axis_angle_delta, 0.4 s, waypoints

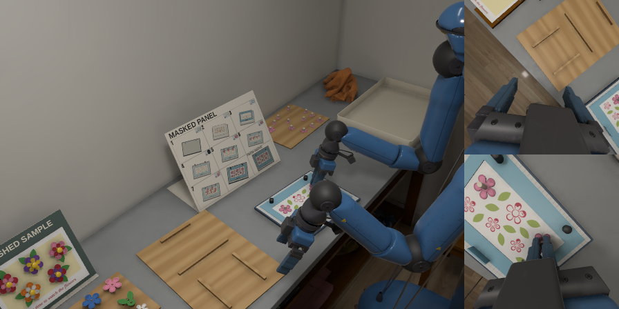R 446 -212 35, 25 7 -97, 25 -97 0, 9. L 546 263 182, 42 2 -91, 5 -100 0, 94. Base. Camera 536 1093 1107, 13 -80 -59, -99 -12 -4

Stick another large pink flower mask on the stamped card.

right position: 0.0 0.0 -0.4; rotation: -0.14 -0.98 -0.11 0.1; gripper: 2.4
left position: 0.0 0.0 0.0
base: 0.0 0.0 0.0
